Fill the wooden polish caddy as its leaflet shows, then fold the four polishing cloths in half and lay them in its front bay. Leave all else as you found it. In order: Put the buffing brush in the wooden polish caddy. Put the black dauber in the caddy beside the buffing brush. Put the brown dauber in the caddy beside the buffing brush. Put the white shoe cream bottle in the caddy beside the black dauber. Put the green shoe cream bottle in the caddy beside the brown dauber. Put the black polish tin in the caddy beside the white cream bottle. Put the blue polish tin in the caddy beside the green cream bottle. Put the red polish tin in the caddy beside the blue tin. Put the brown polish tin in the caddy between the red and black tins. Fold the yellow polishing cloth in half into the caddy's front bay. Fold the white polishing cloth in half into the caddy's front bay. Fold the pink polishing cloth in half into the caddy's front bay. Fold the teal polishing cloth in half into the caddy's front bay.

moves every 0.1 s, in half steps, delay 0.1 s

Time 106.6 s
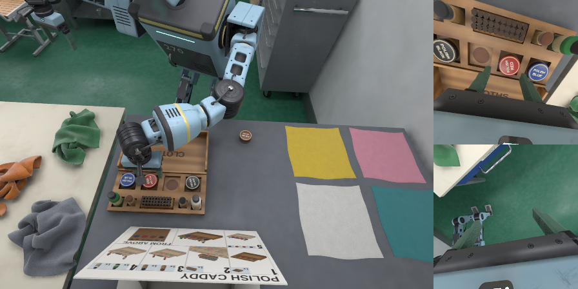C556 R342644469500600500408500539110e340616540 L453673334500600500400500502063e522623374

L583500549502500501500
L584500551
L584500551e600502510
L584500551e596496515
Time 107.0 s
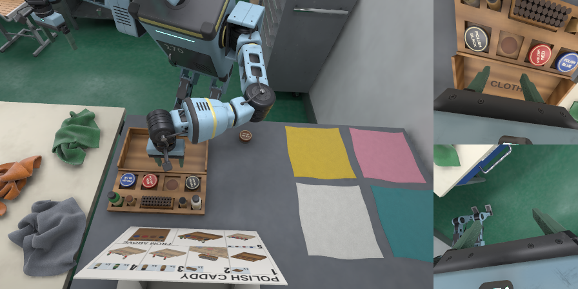C556 R342644469500600501408500539110e340616540 L471672345500600500400500503065e546624374

L582500551503500499503
L584500551
L582500551
L584502551
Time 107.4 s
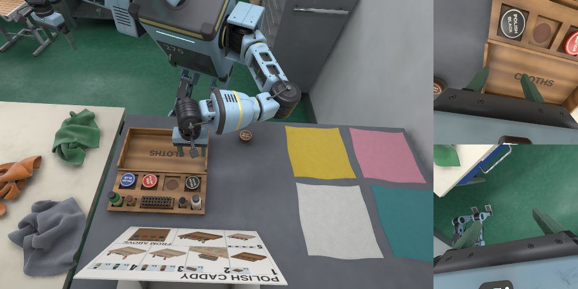C556 R342644469500600500408500539110e340617540 L489672356500600500400500502068e565624380

L584500551500500500503
L584500551
L584500551
L582500551
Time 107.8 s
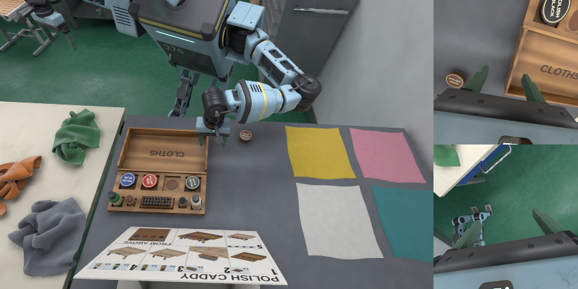C556 R342644469500600500408500539110e340617540 L508672367500600500400500502071e584624391

L582500551
L584500551
L584500551501500498503
L573514546
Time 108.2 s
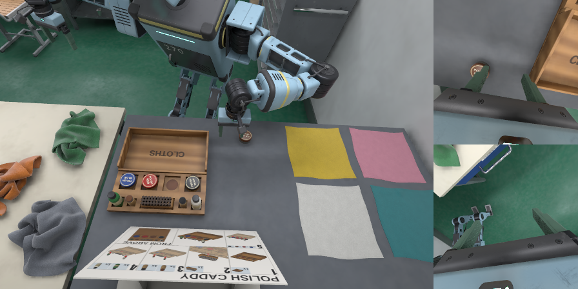C556 R342644469500600500408500539110e340617540 L526672378500600500400500503071e600621408

L558530534
L539534523502500501500
L521526511
L509516505
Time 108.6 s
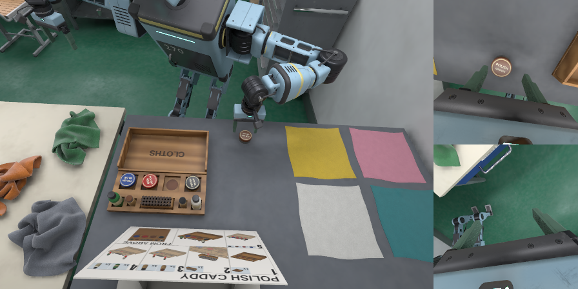C556 R342644469500600500408500539110e340617540 L537678385500600500400500503074e607619419

hold
hold
hold
L500504500
L500512500500500500497
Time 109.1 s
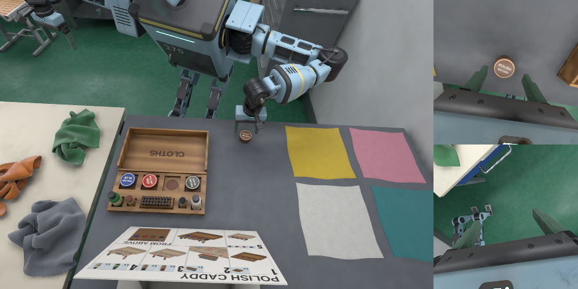C556 R342644469500600501408500539110e340617540 L538679385500600500400500503074e607619419

L502522501
L503530499
L504536499498500499500
L502534501498500499497
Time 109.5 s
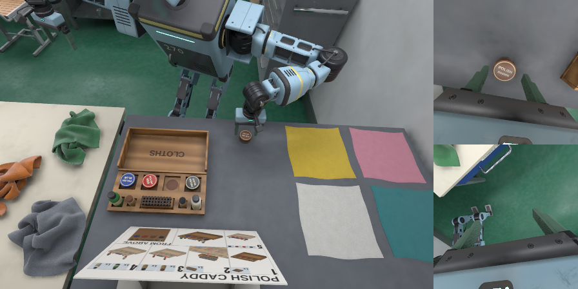C556 R342644469500600501408500539110e340617540 L538684385500600500400500502071e607620419

L502524501
L502514501
L500506500
hold
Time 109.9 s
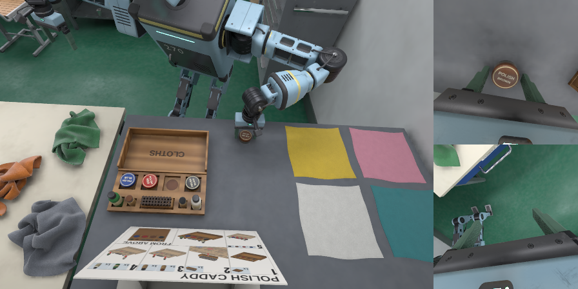C556 R342644469500600501408500539110e340617540 L539689385500600500400500502068e607620419

hold
hold
L500500500500502500492
hold
L500500500500500500500
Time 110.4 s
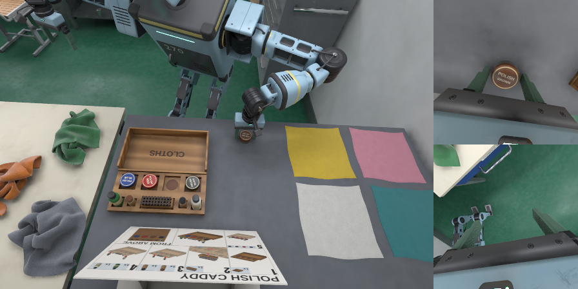C556 R342644469500600501408500539110e340617540 L539689385500600500400500503060e607620419

L500500500500500500492
hold
L500500500500500500492
hold
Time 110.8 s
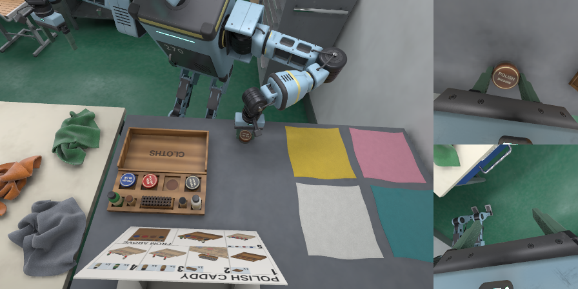C556 R342644469500600501408500539110e340617540 L539689385500600500400500503053e607620419

L500500500500500500492
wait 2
L500490500
L501478498
L499458497
L494440498
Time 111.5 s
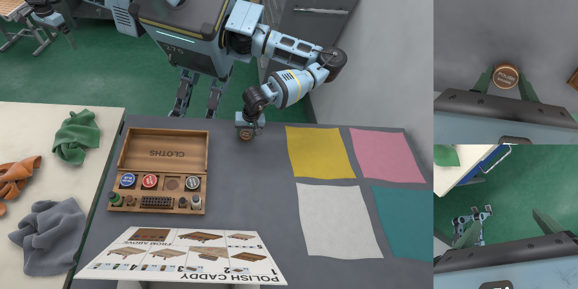C556 R342644469500600501408500539110e340617540 L539686385500600500400500503053e607620419

L483436488
L468444477
L451466463e465506435
L442488453
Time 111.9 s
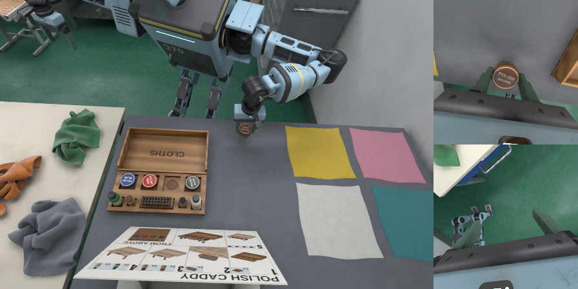C556 R342644469500600501408500539110e340617540 L533673381500600500400500503053e602620411

L436500451
L436502453
L436500451
L437500449
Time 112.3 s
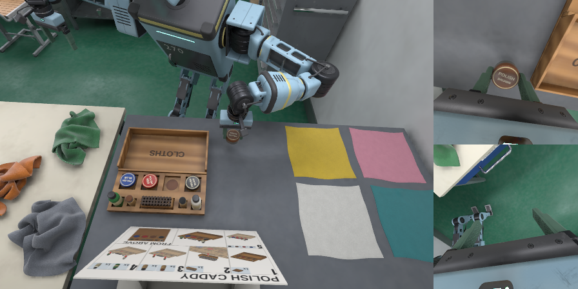C556 R342644469500600501408500539110e340616540 L520673371501600500400501503053e590623396

L436502451e439504448
L436500451e436498451
L436498451
L436500451
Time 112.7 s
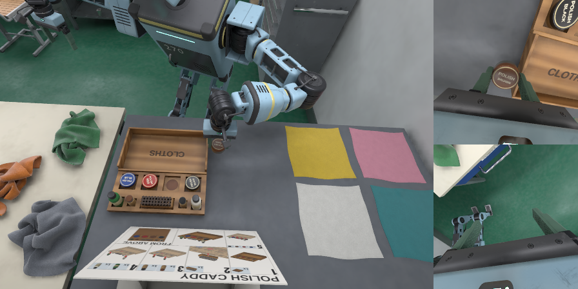C556 R342644469500600501408500539110e340617540 L506673360501600500400501503053e576624385

L438502452
L438500452499500502500
L436500451
L436500451
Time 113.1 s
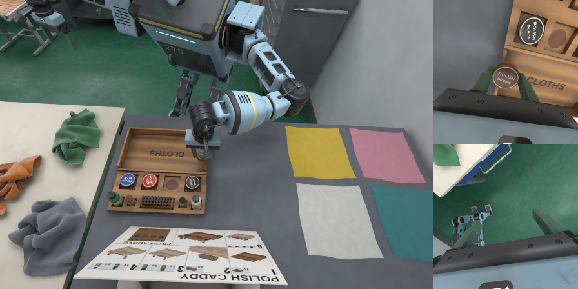C556 R342644469500600501408500539110e340617540 L492673349500600500400500503053e561625378

L436500451
L436500451
L436500451e419490483
L438504452e418490487
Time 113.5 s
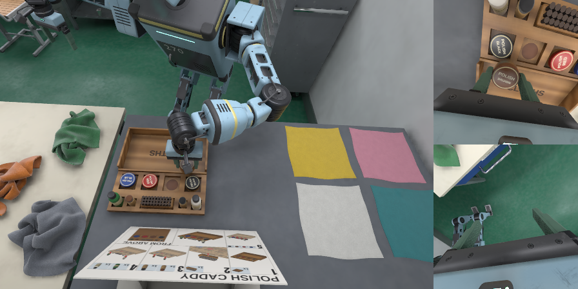C556 R342644469500600501408500539110e340617540 L478673339500600500400500503053e543624374

L446516459e430502495
L460532470500500500500e445510501
L479532482
L492526491
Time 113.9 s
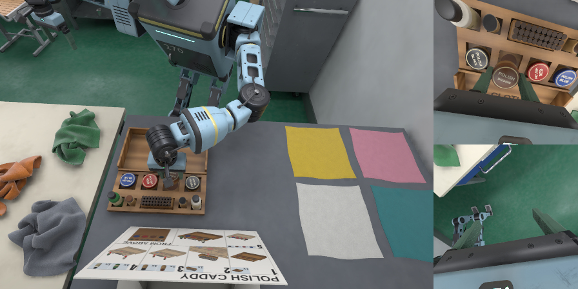C556 R342644469500600501408500539110e340616540 L467678331500600501400500503053e531626373

hold
L500504500
hold
L500500500
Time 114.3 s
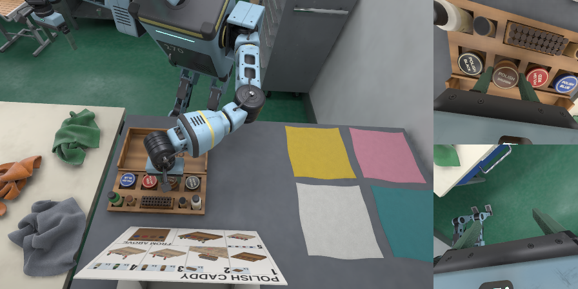C556 R342644469500600501408500539110e340616540 L466680330500600500400500503053e530626373

hold
L500504500
L499508502
L499510502
L502510501
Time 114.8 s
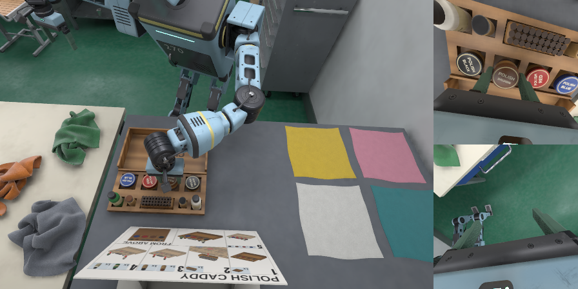C556 R342644469500600501408500539110e340616540 L466682330500600500400500503053e530627373

L502510501
L500510500
L500510500
L500510500
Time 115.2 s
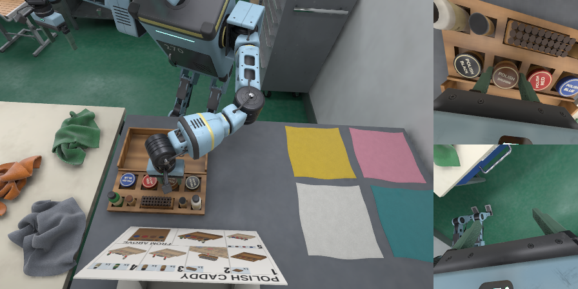C556 R342644469500600501408500539110e340616540 L466684330500600500400500503053e530628374

L500508500
L500508500
L500506500
hold
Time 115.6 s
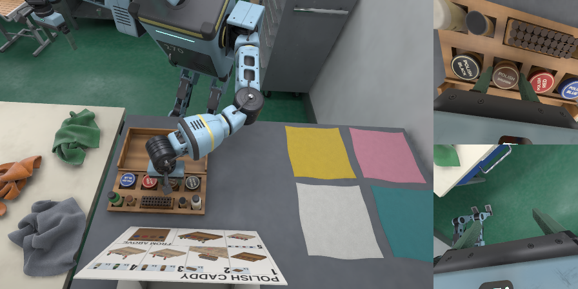C556 R342644469500600501408500539110e340616540 L466686330500600500400500503053e530629374

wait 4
L501500503
hold
hold
hold
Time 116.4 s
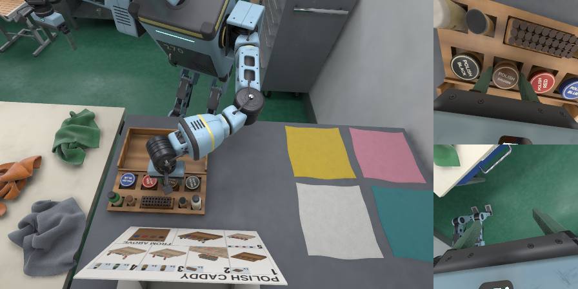C556 R342644469500600501408500539110e340616540 L467686330500600500400500503053e531629374

L500500500500500500510
L500500500500500500509
hold
hold
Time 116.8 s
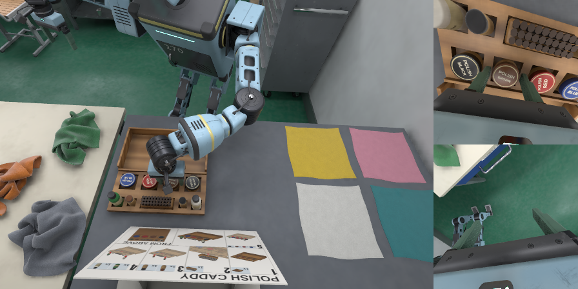C556 R342644469500600501408500539110e340616540 L467686330500600500400500503062e531629374

hold
hold
L500488500
L500472500500502500500
L500448500498506499500
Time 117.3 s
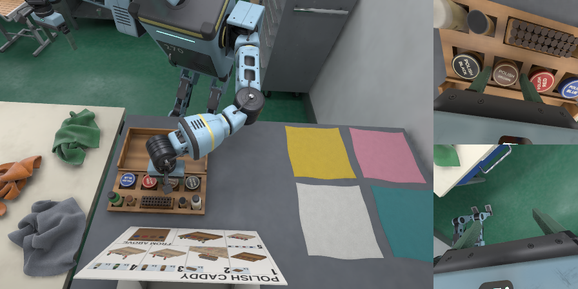C556 R342644469500600501408500539110e340616540 L467683330500600500400500504062e531628374

L499432502500510500500
L499432504500518500500
L499450508500526500500
L498468512500532500500e508480501
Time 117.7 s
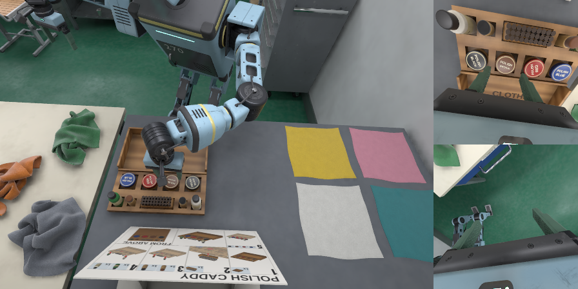C556 R342644469500600501408500539110e340616540 L466670331500600500401500517062e531622373

L498480512500534500497e506486500
L498488512500534500500e506494500
L498492512500534500500e506496500
L498492512500534500500e503494499
